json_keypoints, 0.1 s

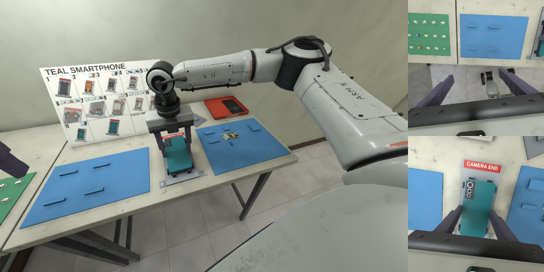R 482 -111 38, 2 0 -100, -19 -98 0, 77. L 417 249 209, 0 0 -100, 0 -100 0, 128. Head -28 42. Camera 142 -40 409, 65 -35 -67, -48 -88 0
{"right": {"points": [480.3, -111.0, 158.4, 491.3, -63.4, 38.6, 473.3, -158.9, 38.4]}, "left": {"points": [416.8, 248.8, 328.9, 417.2, 174.8, 208.9, 417.0, 322.8, 208.9]}, "head": [-0.497, 0.733]}

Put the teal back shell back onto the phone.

{"right": {"points": [480.9, -111.8, 140.5, 489.9, -69.1, 20.4, 473.8, -155.1, 20.5]}, "left": {"points": [418.3, 248.8, 327.9, 418.5, 174.8, 207.9, 418.3, 322.8, 207.9]}}
